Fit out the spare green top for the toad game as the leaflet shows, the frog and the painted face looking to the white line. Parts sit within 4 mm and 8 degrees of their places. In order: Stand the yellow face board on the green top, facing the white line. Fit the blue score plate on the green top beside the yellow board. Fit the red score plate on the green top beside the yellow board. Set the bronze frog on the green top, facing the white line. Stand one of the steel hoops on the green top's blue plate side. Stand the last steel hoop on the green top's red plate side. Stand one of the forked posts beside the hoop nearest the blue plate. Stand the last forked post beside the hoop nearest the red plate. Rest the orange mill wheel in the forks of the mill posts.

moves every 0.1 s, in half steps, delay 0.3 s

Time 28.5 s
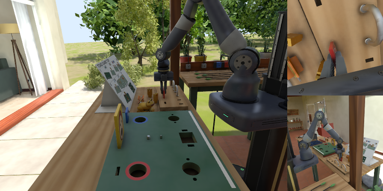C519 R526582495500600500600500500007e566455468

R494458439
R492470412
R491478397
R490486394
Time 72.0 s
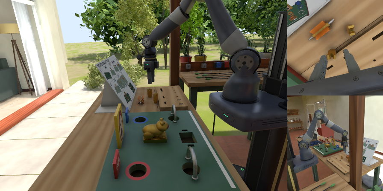C519 R507566497500600499537501593041e565454463

R498532515502502501497
R502518501
hold
R501498498
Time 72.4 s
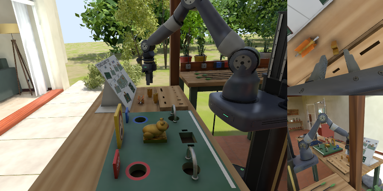C519 R505573512500600499540501592041e560461473

hold
hold
hold
hold
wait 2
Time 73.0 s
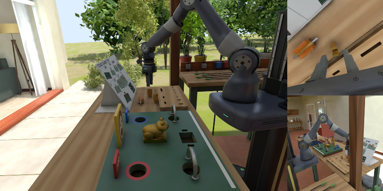C519 R505574512499600500540500591038e559462474

hold
R502508497
R502518497501498498494
R501534498
R500544500500500500491
R501542498
R501530498500500500500
R501518498
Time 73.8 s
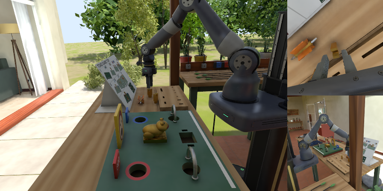C519 R506580511500600500540500592028e556466476

R502510501
hold
hold
R501498498500500500472
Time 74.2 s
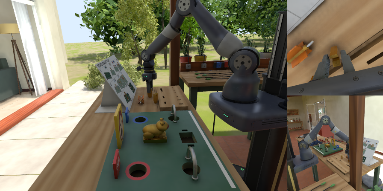C519 R505586511501600500540500592028e554468477

hold
hold
hold
hold
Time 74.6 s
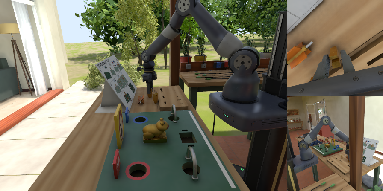C519 R506587511501600500540500592020e554468477

hold
R500496500
R501484498
R505464496
R514440485500498500500
R524422470500496500500
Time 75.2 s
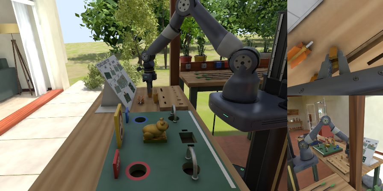C519 R505586511501600500540500592016e554468477

R544426449500494500500
R559444430500492500500
R568464419500492500500
R570480416498492499500
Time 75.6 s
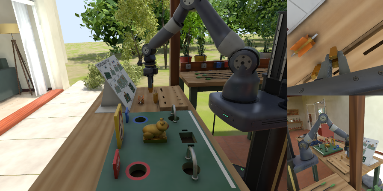C519 R509573507500600500538500593016e563457469

R571490414498490499500
R568494412500490500500
R564496410500490500500
R559496407498490499500
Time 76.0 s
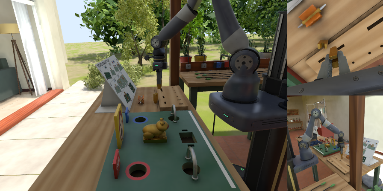C519 R523566489500600500532500595016e576447457

R550496402498490499500
R543496400500490500500
R533496396498490499500
R523496393498490499500
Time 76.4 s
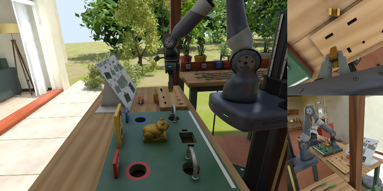C519 R537566468500600501524499597016e588442447

R513496391498490499500
R503496388497490501500
R492496391497490501500
R484496389499490502500
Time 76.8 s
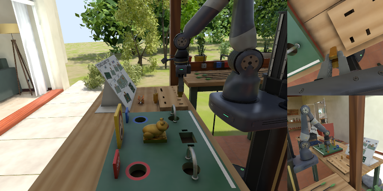C519 R543565445501600501517499599016e594440439

R479498390500490500500
R477498389498490499500
R476502391498490499500
R477508394497492501500
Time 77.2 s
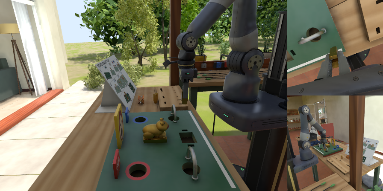C519 R541565421500600501509499600016e591441433

R479520405497492501500
R484532424497494501500
R490536454
R493530484500498500500
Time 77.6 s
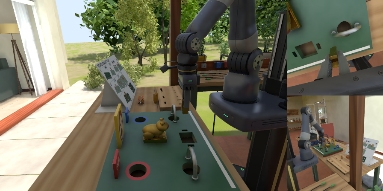C519 R536566398500600501502499600016e583444423

R497518498
hold
hold
hold
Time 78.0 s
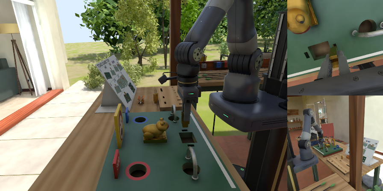C519 R534573390500600500500500600016e577448417

hold
hold
R500498504
hold
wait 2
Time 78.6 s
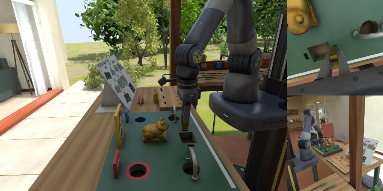C519 R534574390500600500500500600016e577448418

R502502501
R502506501498502499500
R502508501
R501508503
R501508503
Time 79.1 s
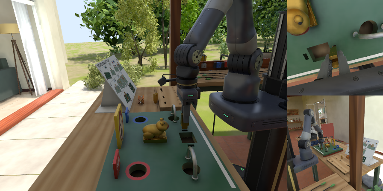C519 R534574390500600500500500600016e576448417

R501508503
R502512501
R502514501
R499514502
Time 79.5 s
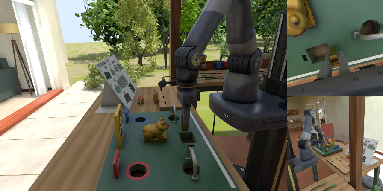C519 R534576390501600500501500600016e574449416

R499510502
R500506500
R502502501
hold
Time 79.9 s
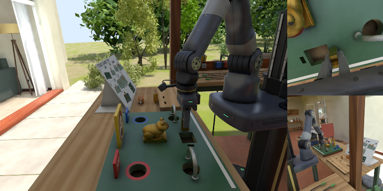C519 R534580390501600500501500600016e572450415

hold
R502502501500500500512
hold
hold
hold
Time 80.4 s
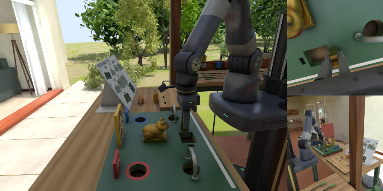C519 R534580390500600500500500600022e572450415

R501492503
R501478503
R500460504
R498438508
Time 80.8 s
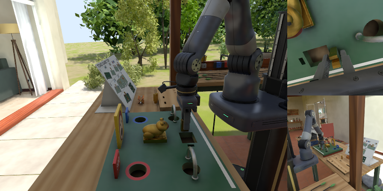C519 R534580390500600500500500600028e572450415

R493434528500504500503
R488442560500512500500
R483460585500516500505
R478476596500518500500
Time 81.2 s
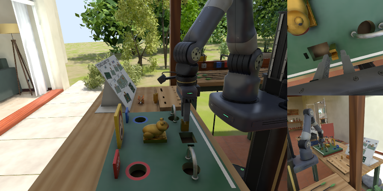C519 R533568393500600500502500600028e580445421

R475488601500520500500
R476496604502520501500
R478498605502518501505
R477500602502518501500
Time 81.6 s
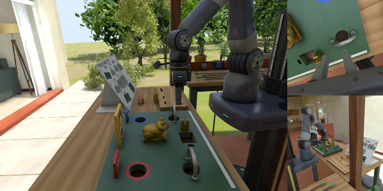C519 R529562413500600499515501599033e585443431

R476500604502520501500
R475502606503520499500
R475502606501520498505
R474502603500520500500
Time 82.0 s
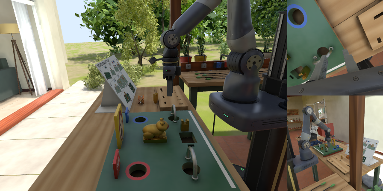C519 R525562435500600499529501596038e583443438

R475502601502518501500
R476502604502518501500
R476508604502520501505
R474516603502520501500
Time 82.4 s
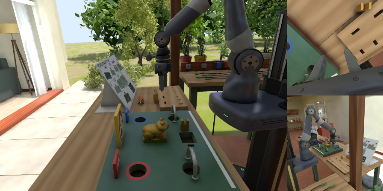C519 R520562458500600499543501590043e579444445

R477530591502516501500
R483546576502514501500
R490550549503510499500
R496542523
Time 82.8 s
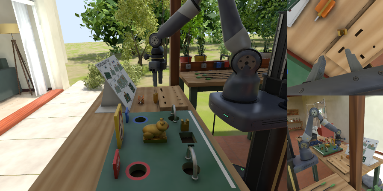C519 R515565480500600499555501584048e571449455

R500528504
hold
hold
hold
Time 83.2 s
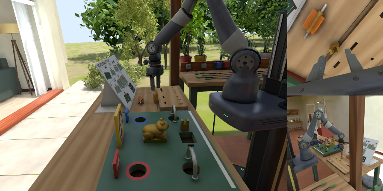C519 R513574487500600500559500581048e564454461

hold
hold
R501500498
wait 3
R500506500
R500518500499500502496
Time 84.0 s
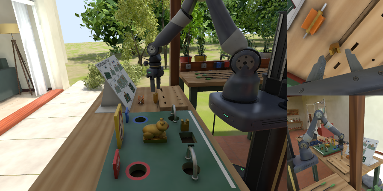C519 R513575486500600501559500581048e564454461

R500534500
R502544501500500500492
R503542499
R501532498
R500518500
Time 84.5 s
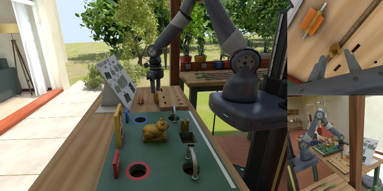C519 R513580486499600500559500581040e560457463

R500508500
hold
hold
R502500501500500500460
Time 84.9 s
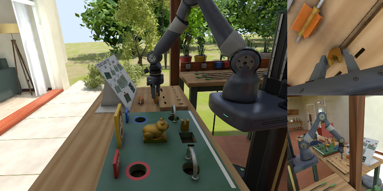C519 R513586486500600500559500581040e557459464

hold
hold
hold
hold
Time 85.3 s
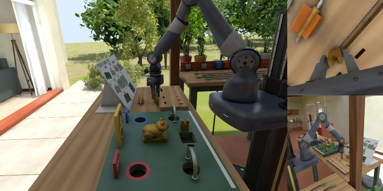C519 R513587486500600500559500581029e557459464

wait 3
R501496498
R501484498
R501468498
R502440497500502500500
R502414489
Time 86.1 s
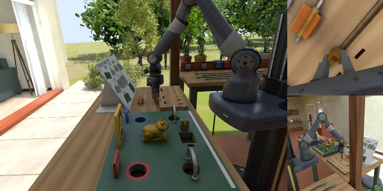C519 R513586486500600500559500581028e558459464

R505402475500506500500
R509402461500510500500
R512416444500512500500
R515430427498516499500
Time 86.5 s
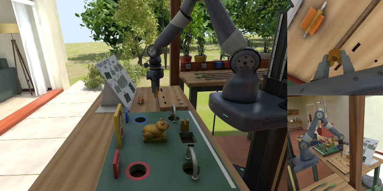C519 R513571484499600500560500580028e568451458

R518450411498520499500
R520470403500522500500
R520486398500524500500
R521496397497524501500
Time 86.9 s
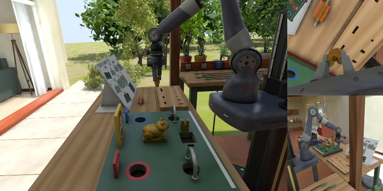C519 R516554471500600500568500573028e581444448

R521500394497524501500
R520500396500524500500
R520500396500524500500
R521500397497524501500
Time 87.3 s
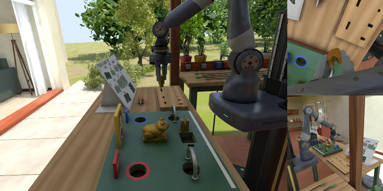C519 R520552448499600500580500560028e587442440

R520500396497524501500
R520500396498524499500
R521500394500524500500
R521500394499524502500
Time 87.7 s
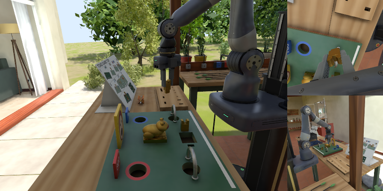C519 R524552425499600500590501545028e590441435

R519500393497524501500
R517502396498524499500
R520508396498524499500
R519516397500524500500
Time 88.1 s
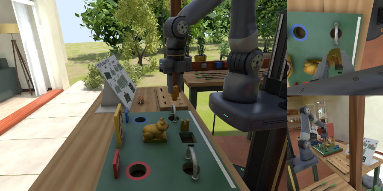C519 R528552402499600501596501528028e589442429

R516532405499522502500
R516552414497520501500
R511570437498516499500
R506580462498510499500
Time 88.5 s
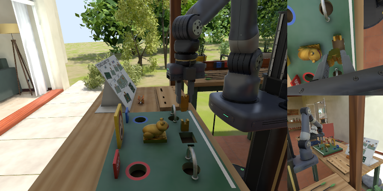C519 R532554379499600501599501510028e584445418

R503564483
R502542497
R501518503
R501504503
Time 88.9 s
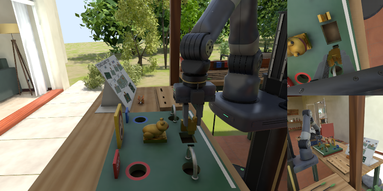C519 R534570367500600500600500500028e576451407

R501498503
hold
hold
hold
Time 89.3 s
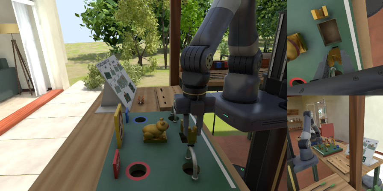C519 R534573367499600500600501500028e575452406

R501498503
R500498504
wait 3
R502502501
R503506499
R501506498498502499500
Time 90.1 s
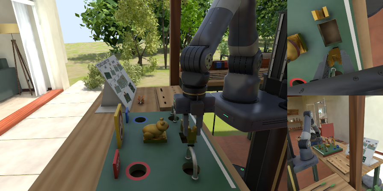C519 R534574367499600500600501500028e575452406

R500506500
R501508503
R501510503
R501512503
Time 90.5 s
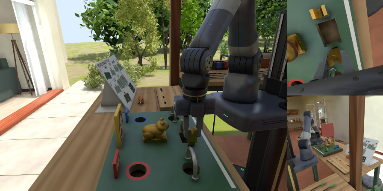C519 R534575367500600499600500499028e574453405

R501514503
R501512503
R502510501
R502506501
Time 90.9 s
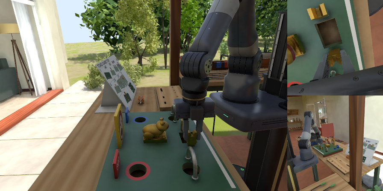C519 R534578367500600499600500499028e573454404

hold
hold
R501502503499500502512
hold
R502500501500500500500
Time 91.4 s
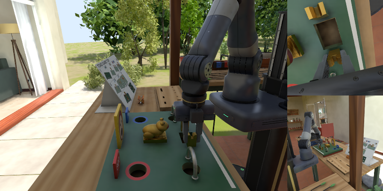C519 R534580367500600499600500499028e572455403

hold
R499490502
R499478502
R500456504
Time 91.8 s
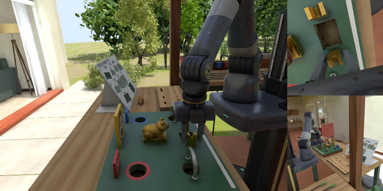C519 R534580367499600499600501499040e572455403

R498432511
R490426533500500500503
R478438561
R471458585
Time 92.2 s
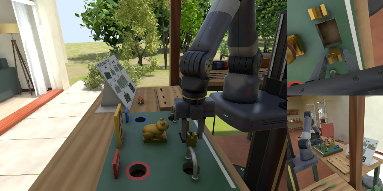C519 R534573367499600499600501499040e576451408

R467474596
R465486603
R463494603
R464498602500500500504
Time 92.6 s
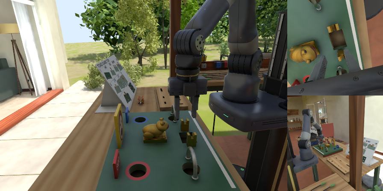C519 R529561381499600499600501499043e580446420

R464500602
R464500602502502501506
R463500603
R463500603
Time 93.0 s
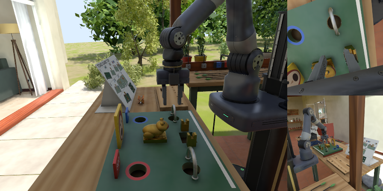C519 R521560404500600498600500499046e579445428

R463500603
R463500603502500501503
R464502602
R464500602
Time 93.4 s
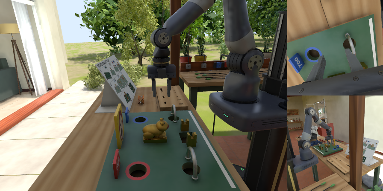C519 R513560426499600499600501498049e576445436

R464500602
R464500602503500499503
R464500602
R464504602
